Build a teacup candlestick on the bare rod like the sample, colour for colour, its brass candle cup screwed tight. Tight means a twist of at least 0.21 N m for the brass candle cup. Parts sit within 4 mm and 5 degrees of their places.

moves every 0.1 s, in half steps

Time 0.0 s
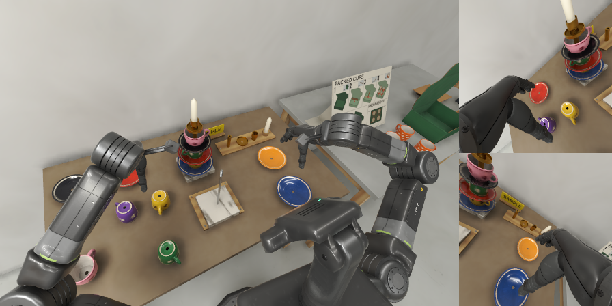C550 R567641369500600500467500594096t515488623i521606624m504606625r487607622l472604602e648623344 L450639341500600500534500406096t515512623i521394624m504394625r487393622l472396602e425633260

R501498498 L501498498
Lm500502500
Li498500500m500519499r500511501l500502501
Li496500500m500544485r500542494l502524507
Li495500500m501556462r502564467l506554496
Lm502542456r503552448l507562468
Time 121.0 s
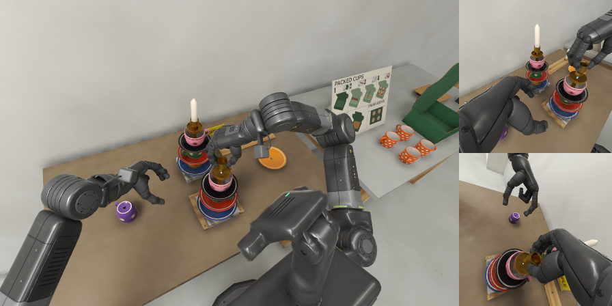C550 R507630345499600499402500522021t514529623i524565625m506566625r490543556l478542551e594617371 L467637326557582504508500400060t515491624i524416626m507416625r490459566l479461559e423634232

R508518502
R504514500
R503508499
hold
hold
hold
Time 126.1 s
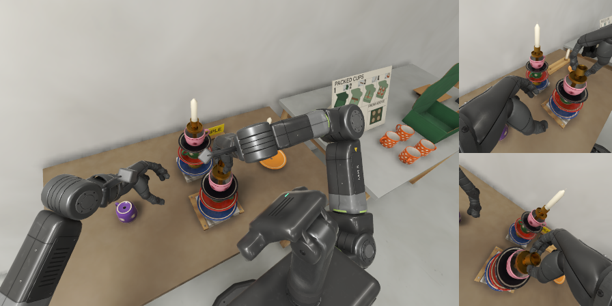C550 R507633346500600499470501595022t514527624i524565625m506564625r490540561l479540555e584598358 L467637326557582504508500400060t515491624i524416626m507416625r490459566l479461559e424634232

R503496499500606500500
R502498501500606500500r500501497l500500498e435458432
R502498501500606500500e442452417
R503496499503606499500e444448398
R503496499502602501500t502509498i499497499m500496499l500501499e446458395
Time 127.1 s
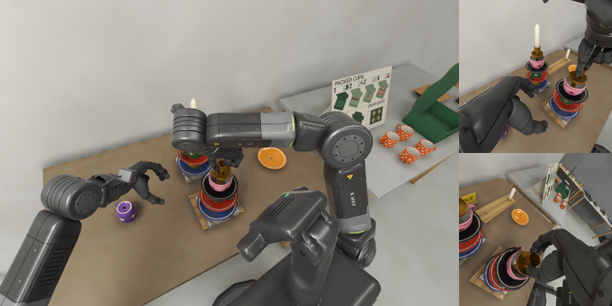C550 R507633346500600500582500557026t514525624i524567625m506566625r491541558l478540553e565581327 L467637326557582505508500400060t515491624i524416626m507416625r490459566l479461559e424633232

R504498500499406502500t500497500i500503500m500504500
R503498499500396500500t500497500e566510562
R503498499500394500500
R501500498499394502500t501499500i500501500m500501500r500500502l501500502
R503498499499394502500t501500500i500501500m500501500l501499503e571544580
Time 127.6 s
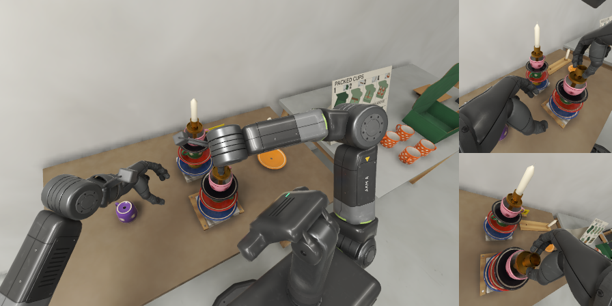C550 R507633346500600499509501600033t514522624i524570625m506570625r491541558l478540553e582584342 L467637326557582504508500400060t515491624i524416626m507416625r490459566l479461559e424633231

R504498497501394503500i500501500r499501504l500500505
R503498499502396501500r499500504e557578589
R503498499500394500500
R504498502500396500500i499501500r500500502l500500502
R504496500499394502500r500500502
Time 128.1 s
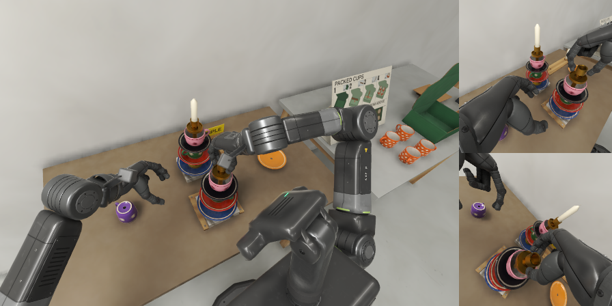C550 R507633346500600500427500568034t514522624i524571625m507571625r490541564l478539558e596601362 L467637326557582504508500400060t515491624i524416626m507416625r490459566l479461559e424634232

R505498498500394500500t501500500l501500501
R503498499500394500500e516570541
R500500500500400500500t501503500i500498500m500497500r500499501
R500498500499420502500t500505500i500496500m500495500
R501498498499446502500t500505500m500495500e462564529
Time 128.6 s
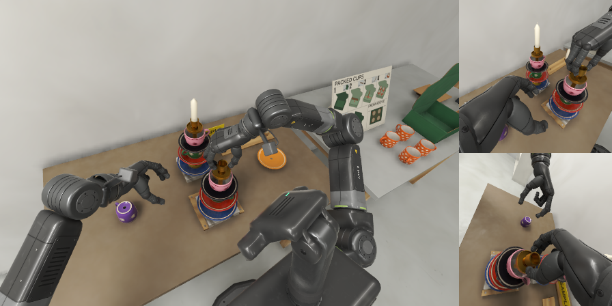C550 R507633346500600500400500490030t515524624i523570625m506569625r490540566l479539559e599617371 L467637326557582504508500400060t515491624i524416626m507416625r490459566l479461559e424634231

R503498499500472500500t500505500i500496500m500495500e464554521
Rt500499500i500496500
Rt500499500m500499500
Rt500505499i500499500m500498499
Rt500510498i500498499m500496498r500501498l500500498
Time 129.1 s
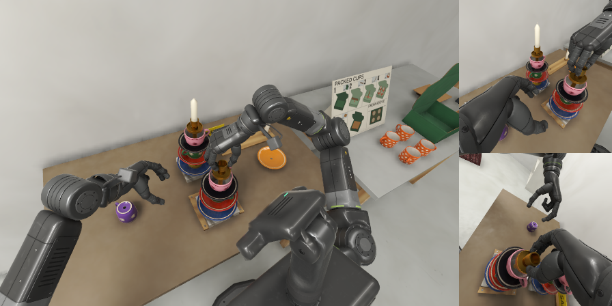C550 R507633346500600500402500478025t515526625i523566625m506565626r490540566l479539559e594624374 L467637326557582504508500400060t515491624i524416626m507416625r490459566l479461559e424634232

R503498499500508500500t501513497i500496499m500494498r500500497
R503498499500522500500l501500497
R504498497502546501500i499495499m499493498r500500497
R504498497502576501500r500500497l501501498
R503498499500598500500l500500498
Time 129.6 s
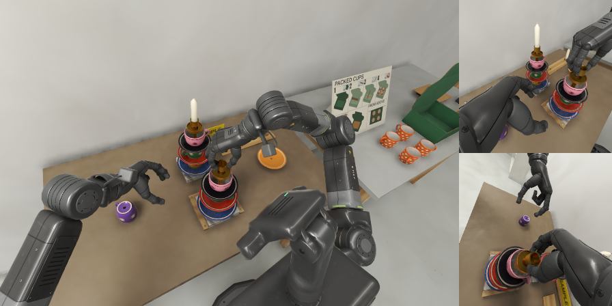C550 R507633346500600500400500508022t515528624i524566625m506565626r490540562l479540556e597619372 L467637326557582504508500400060t515491624i524416626m507416625r490459566l479461559e424634232

R503498499500606500500r500500497l500500498
R503498499500606500500
R501498498500606500500r500501497l500501498
R500498500500606500500
R500498500500608500500e437436446
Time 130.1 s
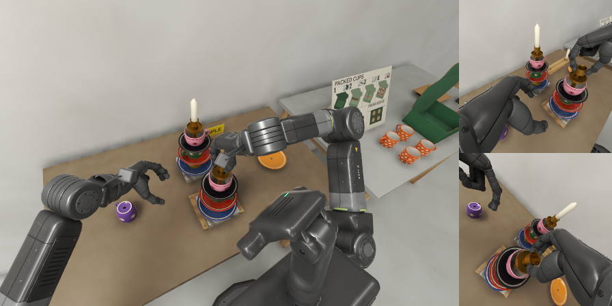C550 R507633346500600500445501584022t515528624i524565625m506564626r490541558l478541553e589603363 L467637326557582504508500400060t515491624i524416626m507416625r490459566l479461559e424634232

R503498499500606500500r500501498l500501498e441430432
R503498499500606500500e441436428
R502498501500608500500
R502498501500606500500t502512497m500495498r499502499e435458427
R502498501501606498500e443450409
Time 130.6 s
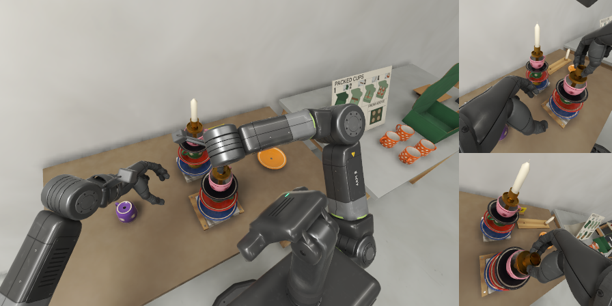C550 R507633346500600499534500594022t514527624i523565625m506564625r490542556l478542551e574589346 L467638326557582504508500400060t515491624i524416626m507416625r490459566l479461559e424634232

R503498499500606500500e446450395
R502498501500596500500t501506499i500498500m500497499r501500500e448464400
R502496501501574503500t499500500i500499500m500499500r501499500e454480419
Rt500499500i500501500m500501500
R504498500500492500500t501498500i500502500m500501500e502500501
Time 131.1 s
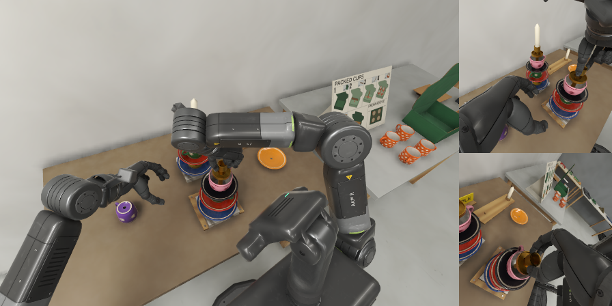C550 R507633346500600500586500550024t513526624i524565625m506565626r491542556l478542551e563581325 L467638326557582504508500400060t515491624i524416626m507416625r490459566l479461559e424634232

R504498500498450499500t501498500i500503500m500502500e529504538
R504500500500418500500t500497500i500503500m500502500
R503500499499400502500t500496500i500503500m500506500r499499502l500499503e562508560
R503498499500394500500t501497500i500503500r500498506
R503498499500394500500t501499500r500499505l501498506
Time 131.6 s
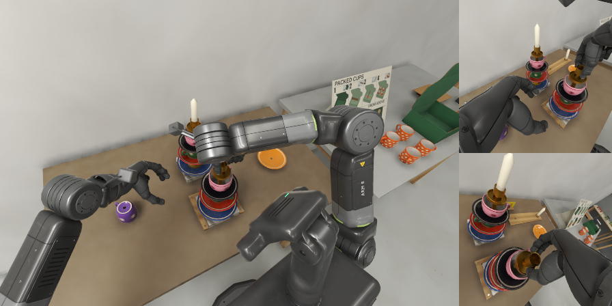C550 R507633346500600500536500593034t514522624i524570625m506571626r490541558l478541553e576582337 L467637326557582504508500400060t515491624i524416626m507416625r490459566l479461559e424634232

R503498499499396502500m501501499e570536577
R504498497499394502500t500501500r500500502l500500503
R503498499499394502500r500500502l500500502e560572593
R503498499502394501500l500500502
R502498501500394500500r500500502
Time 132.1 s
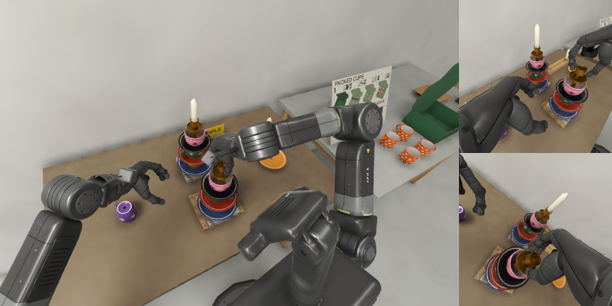C550 R507633345500600500448500586034t515522624i524571625m507572625r490541563l478539558e592595357 L467637326557582504508500400060t515491624i524416626m507416625r490459566l479461559e424633231

R503498499500394500500r500500502
R504498500499394502500
R504498500499394502500r500500502
R504498502499396502500
R501498498500408500500t500505500i500495500m500496500
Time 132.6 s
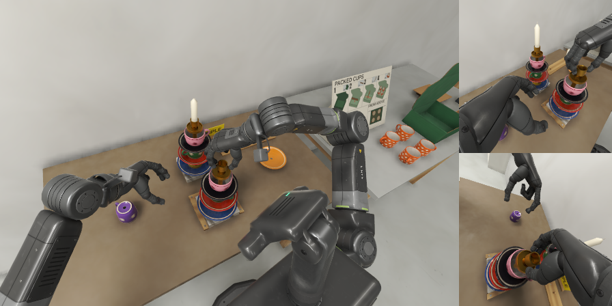C550 R507633346500600500401500511034t515522624i524571625m507572625r490540566l478539559e600614370 L467637326557582504508500400060t515491624i524416626m507416625r490459566l479461559e424633231

R501498498500432500500e472558527
Rt500505500i500495500m500496500e467550522
R503500499500504500500t500505500i500496500m500495500
R503502499500542500500t500501500i500499500m500498500
R503496499502576501500t500505499i500498500r500500499
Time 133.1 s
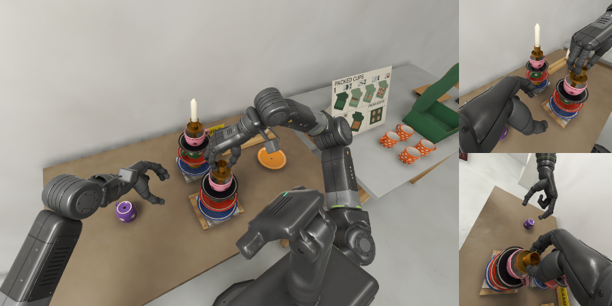C550 R507633346500600500400500493024t515526625i524566626m507566625r490540566l478539559e596622373 L467637326557582504508500400060t515491624i524416626m507416625r490459566l479461559e423634232

R504498497500598500500t501509498i499496499m499499499r500500497l501500498
R503498499500604500500t502511497i499494498m499497498
R501498498500606500500m500496498r500500497l501500497
R501498498501608498500i499493498r500500497
R500498500501608498500l500500498
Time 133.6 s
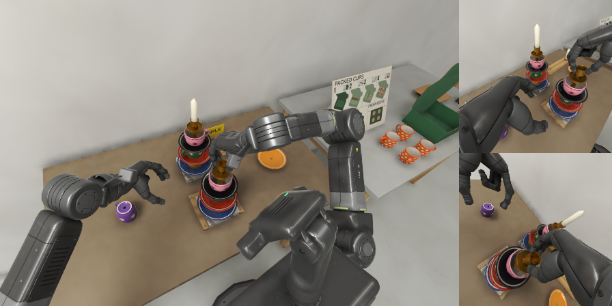C550 R508633346500600499431501572023t514528624i524566625m506566624r491540562l479539556e592606365 L467637326557582504508500400060t515491624i524416626m507416625r490459566l479461559e423634232

R500498500500606500500r499500497l500500498
R501498498502606501500t504511497i499494498l500500498e439432433
R502498501500606500500r500500497l500501498e439434427
R502496501501608498500
R502498501501608498500i499495499r500501498l500501498e435456427
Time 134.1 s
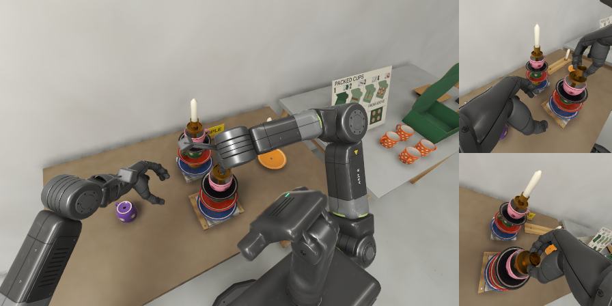C550 R508633345500600500515500599023t514527624i524565625m507565624r490540558l479540553e577591350 L467637326557582504508500400060t515491624i524416626m507416625r490459566l479461559e424634232

R502498501500608500500e442450408
R502496501500608500500e445450392
R502496501500596500500t502506499i499498499m500499500e445466401
R501496503499576502500t500499500i500500499m500499500r500500501l500500501e453478418
R501496503499538502500i500501500m500501500
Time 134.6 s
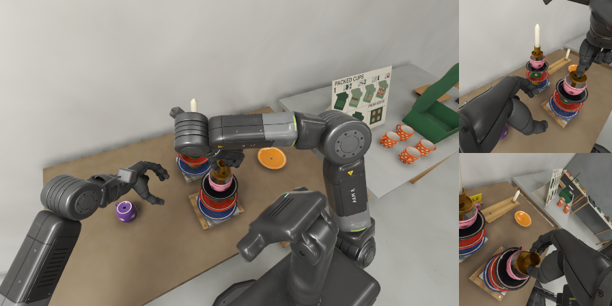C550 R507634345501600501583499555024t513526624i524565625m507566624r490541557l478541552e564581327 L467637326557582504508500400060t515491624i524416626m507416625r490459566l479461559e424633232

R502496501499494502500t501499500i500502500m500502500e500500500
R503498499498450499500t500498500m500502500e527506537
R504500500498418499500t500497500i500503500m500503500
R504500497499400502500m500502500e563506559
R504498497499394502500
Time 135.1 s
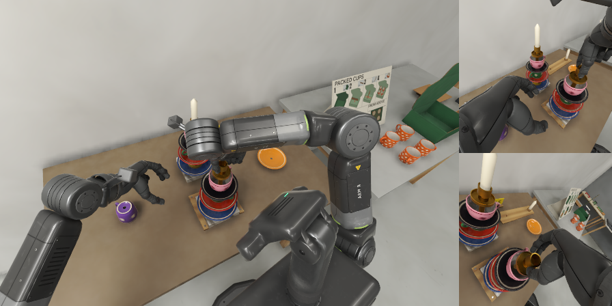C550 R507634346500600500553500585031t513523624i524569625m507569625r490541558l478541553e572581334 L467637326557582504508500400060t515491624i524416626m507416625r490459566l479461559e424633232

R503498499499394502500t501499500i500502500r500500502l501499502
R503498499500394500500t501500500m500501500r500498503l501498503e570538577
R503498499500396500500r500498503l500499502
R503498499500396500500t501500500i500501500m500502500r500498503l500500502e559572590
R503498499499394502500r500500502l500500502
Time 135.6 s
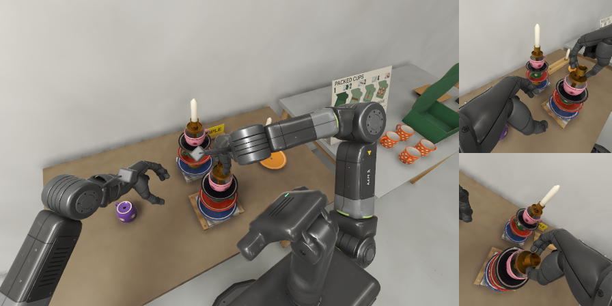C550 R507633346501600500464500593033t514522624i524571625m507570625r490539562l478539556e590591353 L467637326557582504508500400060t515491624i524416626m507416625r490459566l479461559e424634232

R504498500499396502500r500500502
R504498500499394502500l500500502
R503498499500394500500r500500502
R503498499500394500500l500500502
R502498501500394500500r500501501
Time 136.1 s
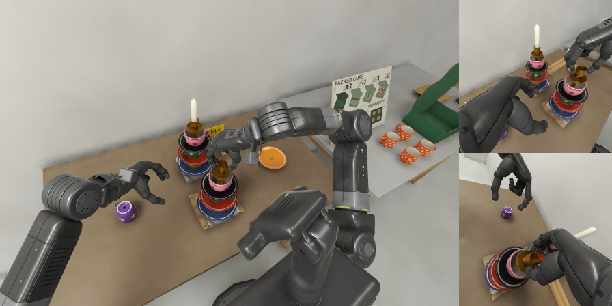C550 R507633346501600500404501529034t515522624i524571625m507571625r490539565l478539558e600610368 L467637326557582504508500400060t515491624i524416626m507416625r490459566l479461559e424634231

R502498501501408503500t500505500i500496500m500496500r500501501l501500501e493558530
R501498498501434503500e475556526
R504498497500462500500e463556522 Le500500500
R504502497498482499500t500499500i500496500m500496500
Ri500496500m500496501
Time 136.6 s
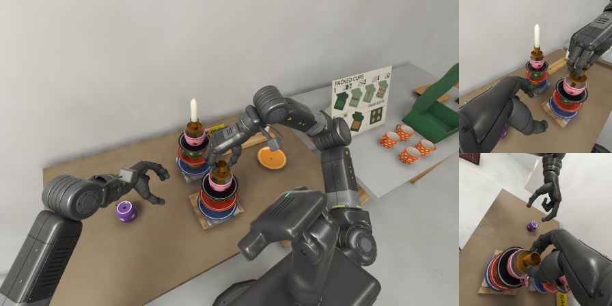C550 R507634346500600499402500478026t515526624i524567625m507567625r490540566l479539559e594624374 L467638326557582504508500400060t515491624i524416626m507416625r490459566l479461559e424634231

Ri500501500
Rt500505500i499500500m499500500
R503498499502504501500t501510498i499498499m500499498r500501498l500500498
R502498501500514500500t501509498r500500497
R502498501500532500500t501506499m500498499l500500497
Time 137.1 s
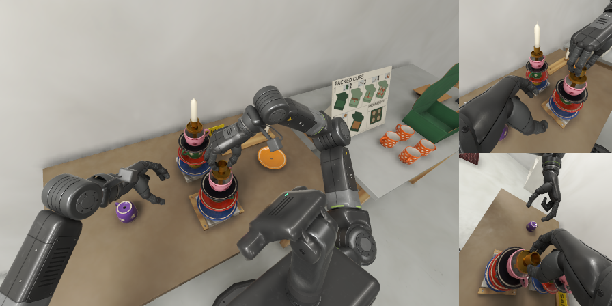C550 R507633346500600500402500482024t515527624i524566625m506566625r490540564l479539558e595624374 L467637326557582504508500400060t515491624i524416626m507416625r490459566l479461559e424633231

R503498499501562498500r500500497
R503500499501588498500t501506498r500500497l501501498
R502498496500602500500t501508498i499496499m500497499l501501498
R501498498502606501500t501506498r500500497l500501498
R500498500502608501500t502507499i499495499l500500498
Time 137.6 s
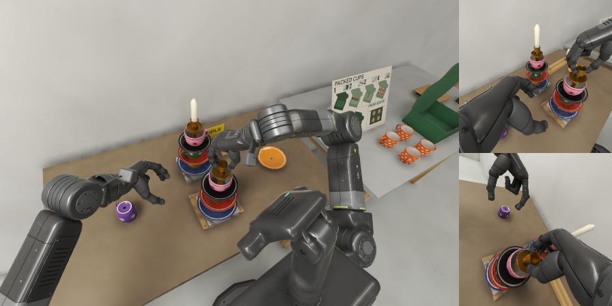C550 R508634346501600500414501551023t514528624i524566625m506566625r491540560l479540555e595611368 L467637326557582504508500400060t515491624i524416626m507416625r490459566l479461559e424633231

R500498500500606500500t502508498m500496499r500501497l500500498e452428453
R502498501500606500500t502507499m500497500l500501498
R503498499500606500500t502509498e437438441
R503498499500608500500t502511498m500497499r499501499l500501498e438436431
R502498501500608500500t502508498i500497499m500499499
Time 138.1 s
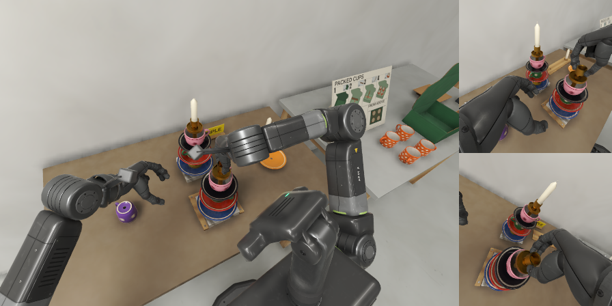C550 R507634346500600499488501599023t514527624i524565625m506565625r490541557l478541552e581595355 L467638326557582504508500400060t515491624i524416626m507416625r490459566l479461559e424633231

R502498501500606500500r499501499e437452426
R502498501500604500500t502509498m500498499r500502499e441454419
R502498501500606500500t503511497i499496499m500497499e445452406
R502498501500604500500t502509498i499497499r500501500e443460400
R502496501502586501500t501503500i500499500m500499500r500499500e451472411
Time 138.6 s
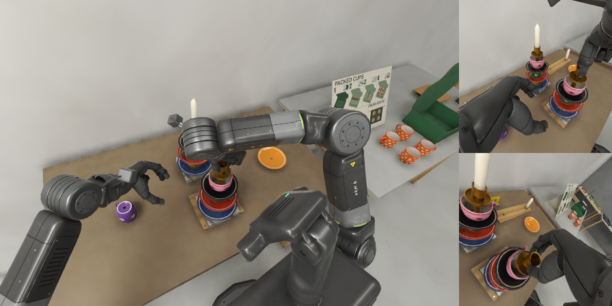C550 R507634345501600500571500570023t514527624i524565625m506565625r490543556l478542551e567583333 L467637326557582504508500400060t515491624i524416626m507416625r490459566l479461559e424633231

R502496501500560500500t500499500i500501500m500501500e461486433
R504498502499514502500t500498500i500501500m500501500e489496477
R504500500497470501500t501498500i500502500m500502500e516504523
R504498500499432502500t501498500i500503500m500503500e542504546
R503498499499408502500t500498500
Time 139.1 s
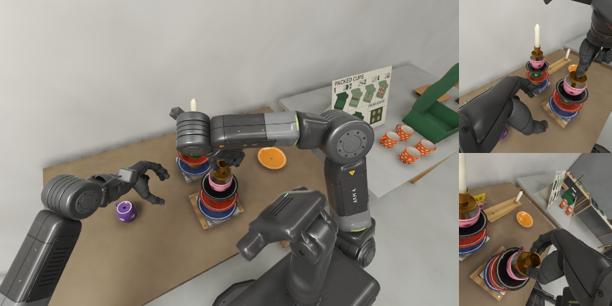C550 R507633346500600500573500568028t514524624i524567625m506568625r490542556l478542551e567581330 L467637326557582504508500400060t515491624i524416626m507416625r490459566l479461559e424633232

R504498497500396500500t500498500e564510561
R504498497500392500500
R503500499499394502500i500501500m500501500r500499503l500500502
R503500499499394502500t501500500m500502500r500499504l500499503e569544579
R503498499500394500500t501500500i500502500r500499508l501498506e563562587
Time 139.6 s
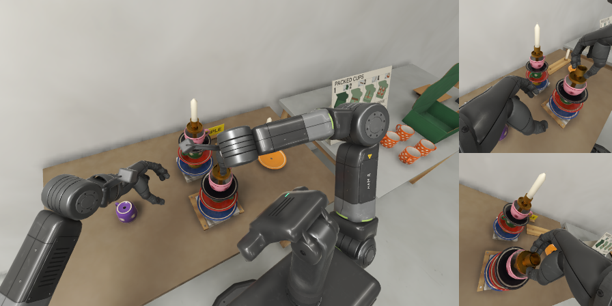C550 R507634345500600499491501600032t514523624i524570625m506570625r490541558l478541552e585586346 L467637326557582504508500400060t515491624i524416626m507416625r490459566l479461559e424633231

R502498501500396500500l500499504e554580592
R503498499499396502500
R503498499499396502500r500500502l500500502
R504498500501396503500r500500502
R504498500502394501500
